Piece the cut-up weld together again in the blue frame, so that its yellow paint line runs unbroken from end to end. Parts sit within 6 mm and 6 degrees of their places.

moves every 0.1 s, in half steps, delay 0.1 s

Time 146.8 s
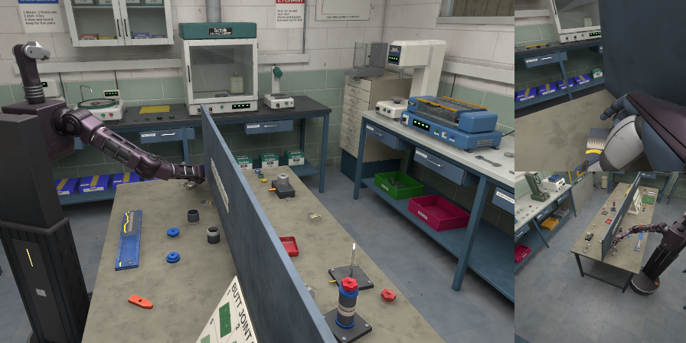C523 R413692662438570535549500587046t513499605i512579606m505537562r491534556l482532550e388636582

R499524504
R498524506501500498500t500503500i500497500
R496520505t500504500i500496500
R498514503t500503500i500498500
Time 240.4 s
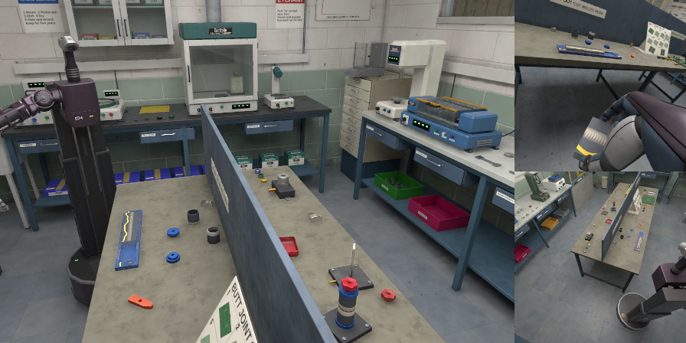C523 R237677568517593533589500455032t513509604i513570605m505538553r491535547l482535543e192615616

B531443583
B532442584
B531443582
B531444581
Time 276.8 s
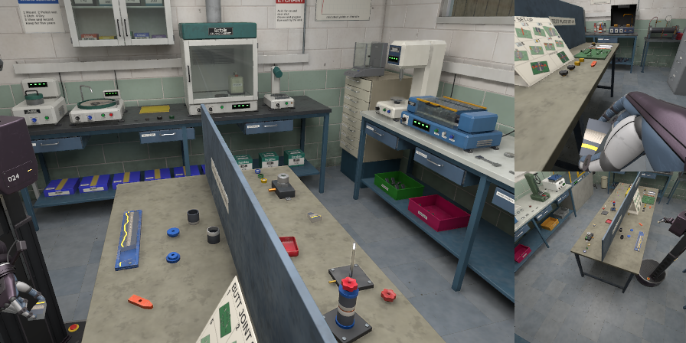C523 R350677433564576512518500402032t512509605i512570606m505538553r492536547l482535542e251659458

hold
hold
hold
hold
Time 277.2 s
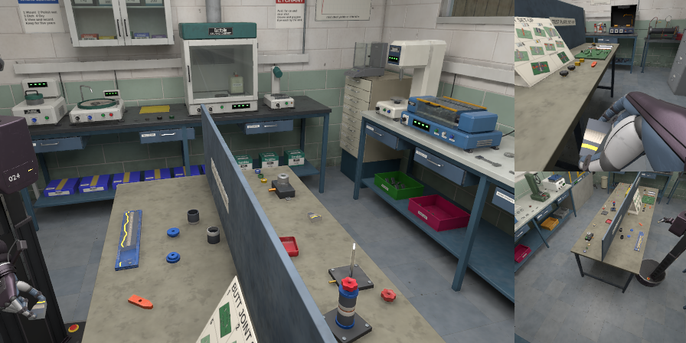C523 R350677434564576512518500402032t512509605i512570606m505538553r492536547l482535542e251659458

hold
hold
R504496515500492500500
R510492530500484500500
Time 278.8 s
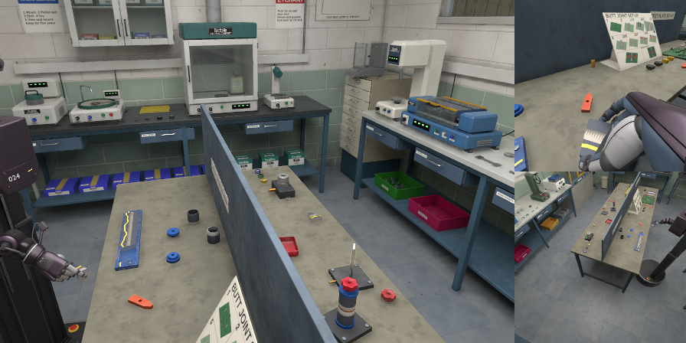C523 R363677474537575554580503440032t512509605i512570606m505538553r492536547l482535542e266656443

R529504575502458501500
R529504575502458501500
R529506575502460501500
R529508577502460501500
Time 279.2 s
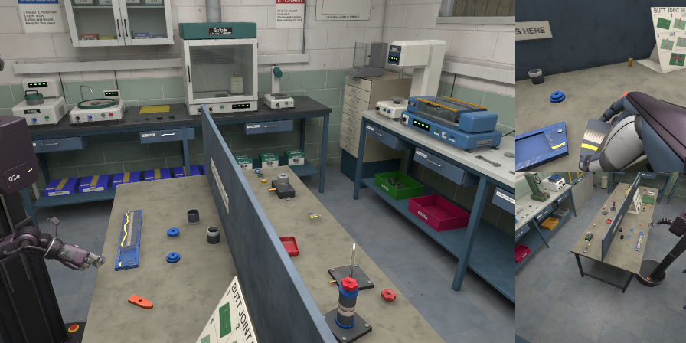C523 R368678489520575563594505465032t512509605i512570606m505538553r492536547l482535542e278656441

R528510579502458501500
R529510577500458503500
R529512577500460503500
R529516577502460501500
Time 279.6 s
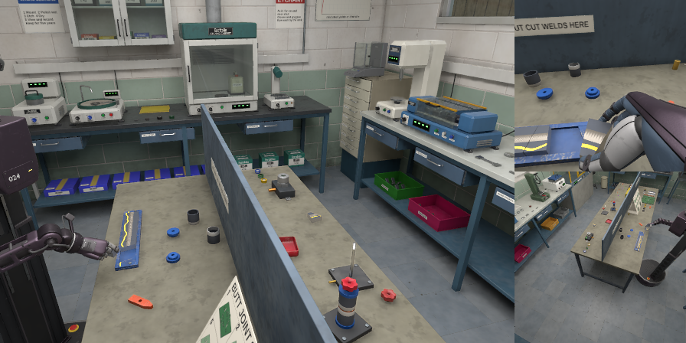C523 R373680505500575566600506494032t512509605i512570606m505538553r492536547l482535542e294656443

R528522576502462501500
R524526571502464501500
R519532554499472502500
R514536538500480500500
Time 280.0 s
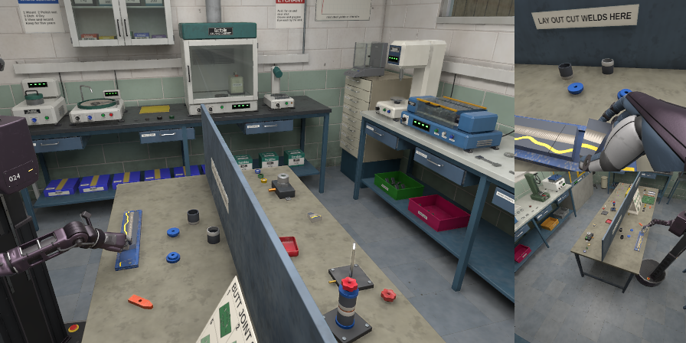C523 R377685519482574565598507520032t512509605i512570606m505538553r492536547l482535542e308656450

R507532520500490500500
R501524508
R499514502
R499508502
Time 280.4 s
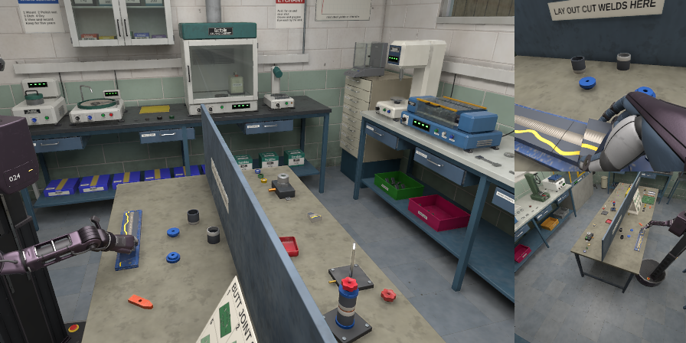C523 R379691523477574563596508526032t512509605i512570606m505538553r492536547l482535542e310656452

R500504503
hold
hold
R499498502
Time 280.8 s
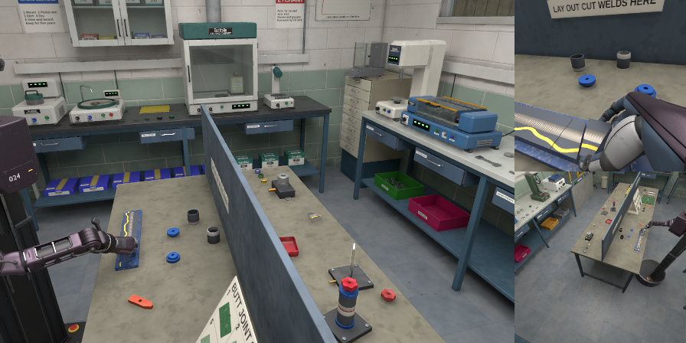C523 R378692523477574563596507526032t512509605i512570606m505538553r492536547l482535542e310656453

hold
R499500502
R496504505
R496506505
R498506506
R499506504
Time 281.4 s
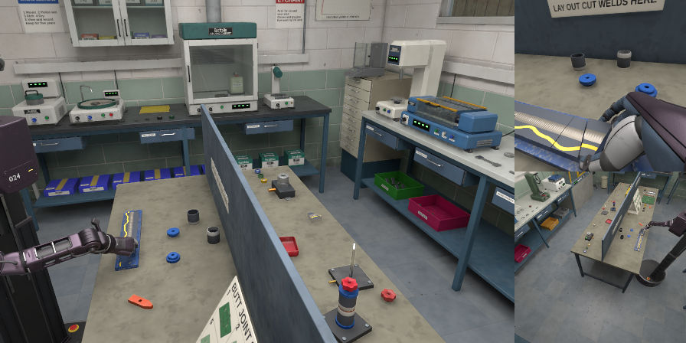C523 R378693523477574563596507526032t512509605i512570606m505538553r492536547l482535542e309657453

R501504506501500498500
R500502503501500496500
R498502503503500490500
R496502502503500490500
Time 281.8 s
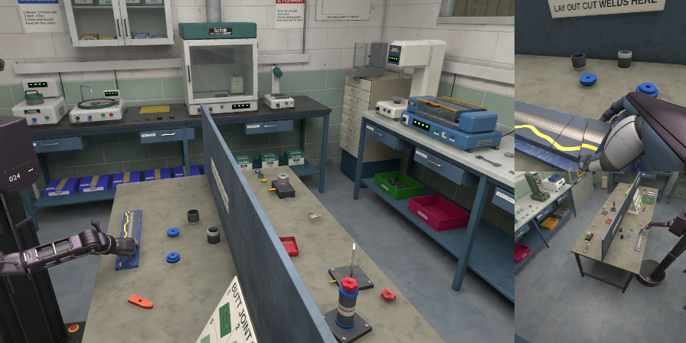C523 R378694524480574564597504526032t512509605i512570606m505538553r492536547l482535542e308657454

R495502504502500491500
R498504503
R498506503
R500504503501500498500t500521497
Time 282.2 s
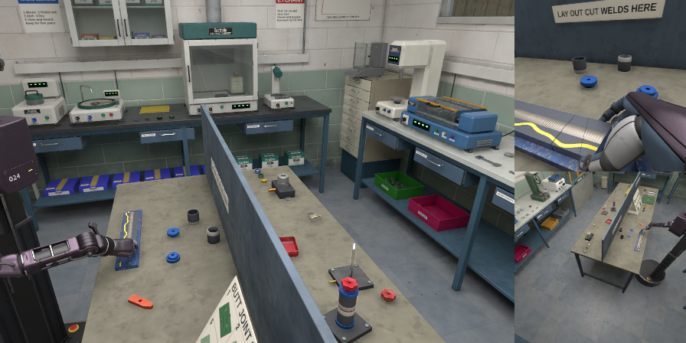C523 R378695524483574565597500526032t512509605i512570606m505538553r492536547l482535542e307658454

hold
R499500502
hold
hold
Rt501516498i502485498
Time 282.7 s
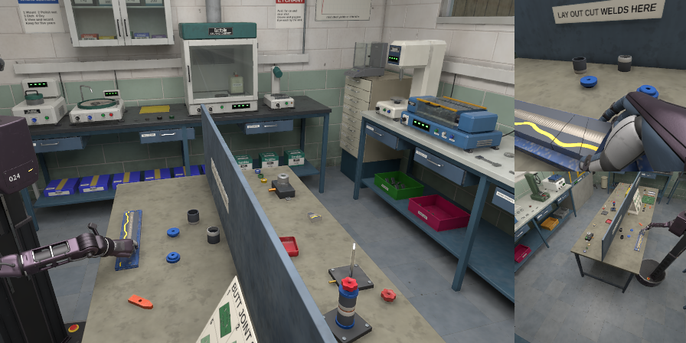C523 R378695524483574565597499526032t512509605i513570606m505538553r492536547l482535542e306658454

Rt500505500i500495500
Rt500499500i500501500
Rt500497500i500503500
Rt500496500i500503500
hold
Rt500493500i500506500m500500501r500499501l500499501
R500488503i500505500m500499505r500498503l501498502
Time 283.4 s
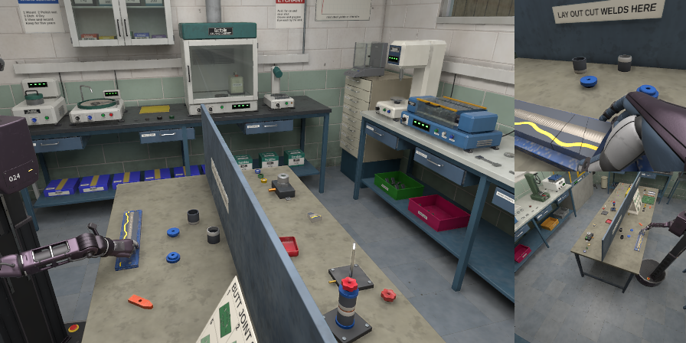C523 R378696524483574565597499526040t512504605i512575606m505538553r492536547l482535542e306658454

R500474503m500498506r500499505l500499504
R496456502m500499506r500499504l501498504
R490444503m500500505l500499505
R470432503r500501503
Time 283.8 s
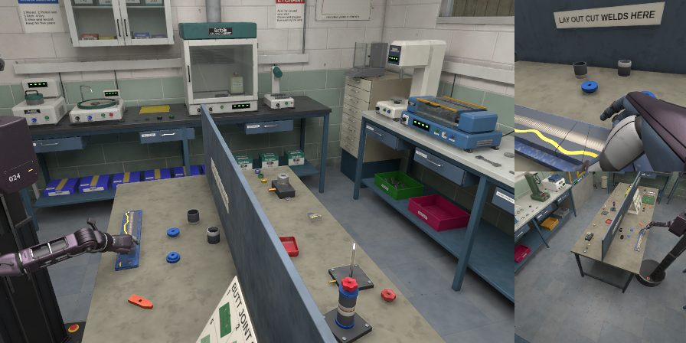C523 R377688524483574565597499526045t512499605i512578606m505536560r492534552l482533547e306657452

R452428504r500501503
R436444504499498502500m500500501
R432466506l500500501
R444490505r500499501
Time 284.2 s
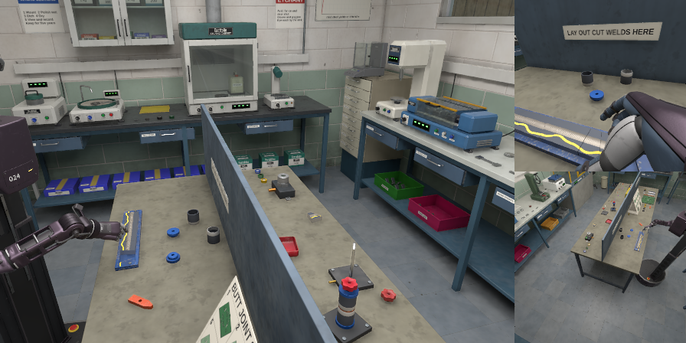C523 R366677524483575564597500526046t512499605i512578606m505537562r492535554l482533549e300657447

R461504505
R480506503
R493504502
hold
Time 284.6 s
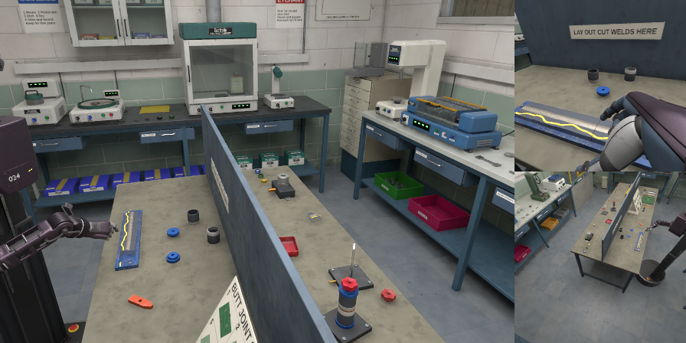C523 R360677525483574564596500526046t512499605i512578606m505537562r492534555l482533550e296658446

hold
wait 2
R499500504
hold
hold
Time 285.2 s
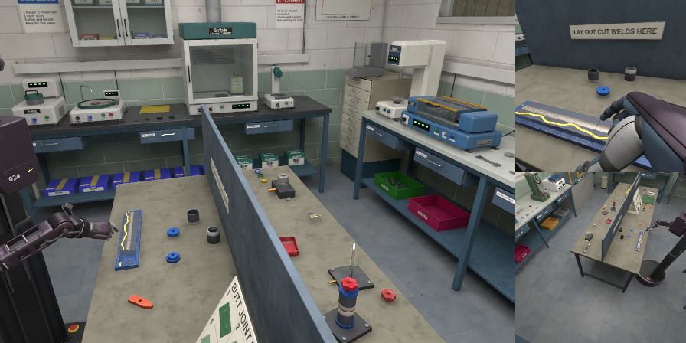C523 R360677525482574564596500526046t512499605i512578606m505537562r492534555l482533550e296658446

hold
hold
B498503500
B496508500
B493515500
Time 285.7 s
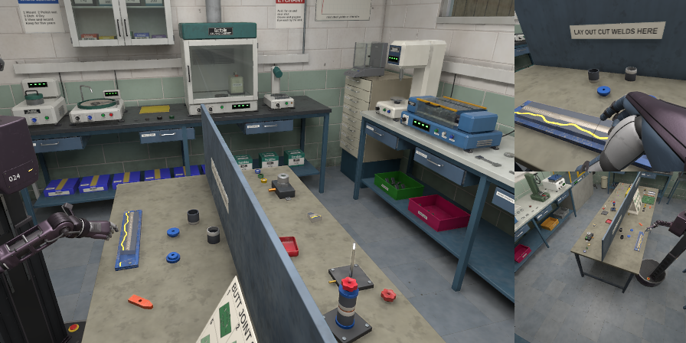C523 R360677526482574565596500526046t512499605i512578606m505537562r492534555l482533550e295658448

B489521499
B486527499
R496500505500500500500 B484531499
B481537500
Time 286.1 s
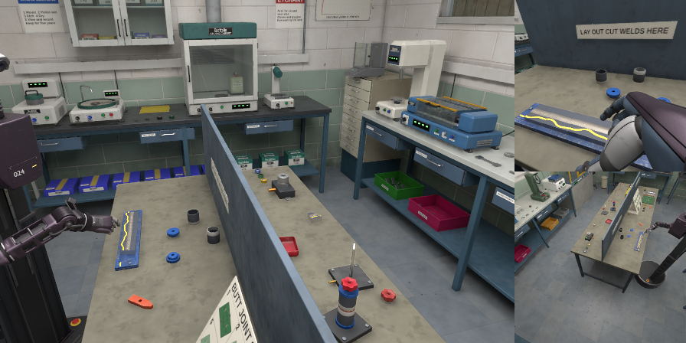C523 R357677538482574565596500526046t512499605i512578606m505537562r492534555l482533550e293658460

B478542500
B476546499
B474551498
B472554499
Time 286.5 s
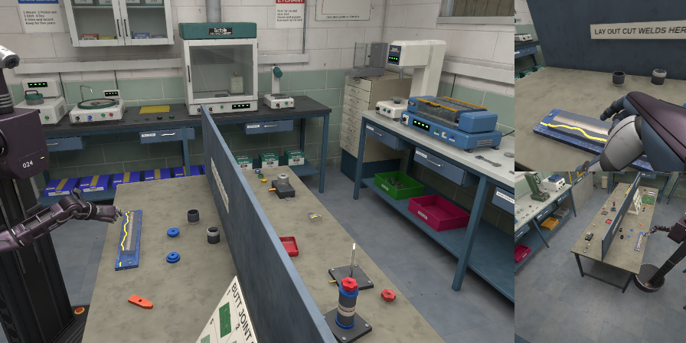C523 R353677559483574565597500526046t512499605i512578606m505537562r492534555l482533550e288658481

B470557499
B468560499
B468562499
B467564499
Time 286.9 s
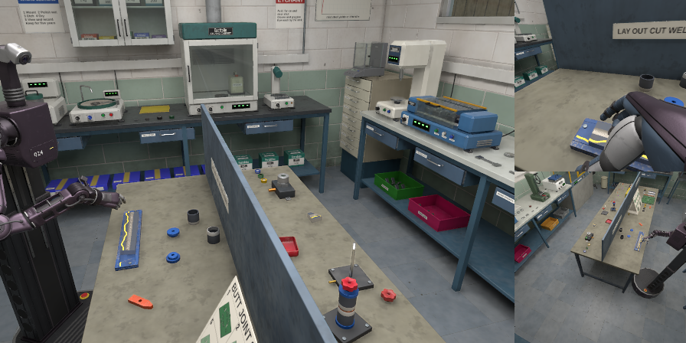C523 R347677588483574565597500526046t512499605i512578606m505537562r492534555l482533550e282658510

B467565498
B466566498
B466565499
B466564499
